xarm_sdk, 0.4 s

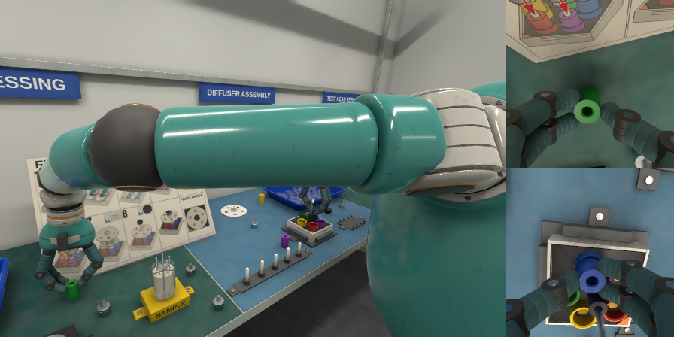R 394 -86 74, -8 0 -100, -98 -17 7, 13, tips 0 -16 145, 12 15 146, -12 14 146. L 497 582 40, 3 6 -100, -29 -96 -7, 17, tips 0 17 145, 12 -17 146, -12 -17 145. Base. Camera -69 571 436, 74 -61 -28, -62 -78 5
right.set_servo_cartesian([393.6, -85.8, 74.4, 175.8, 0.8, -80.2])
right.set_gripper_position(87)
right.move_thumb(0.0, -15.5, 144.9)
right.move_index(11.5, 14.7, 146.1)
right.move_middle(-11.5, 14.3, 146.4)
left.set_servo_cartesian([496.8, 581.5, 39.8, -176.1, -0.7, -16.8])
left.set_gripper_position(112)
left.move_thumb(0.0, 17.0, 144.6)
left.move_index(11.5, -16.7, 145.9)
left.move_middle(-11.5, -16.5, 145.5)
base.move(0.0, 0.0, 0.0)

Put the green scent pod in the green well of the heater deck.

right.set_servo_cartesian([392.6, -85.7, 73.4, 175.8, 0.8, -80.2])
right.set_gripper_position(0)
right.move_thumb(0.0, -2.9, 140.0)
right.move_index(11.5, 5.7, 143.1)
right.move_middle(-11.5, 4.4, 142.6)
left.set_servo_cartesian([496.6, 581.6, 40.0, -176.1, -0.7, -16.8])
left.set_gripper_position(14)
left.move_thumb(0.0, 6.6, 141.6)
left.move_index(11.5, -9.1, 143.8)
left.move_middle(-11.5, -9.0, 143.5)
base.move(-0.1, 0.0, 0.0)
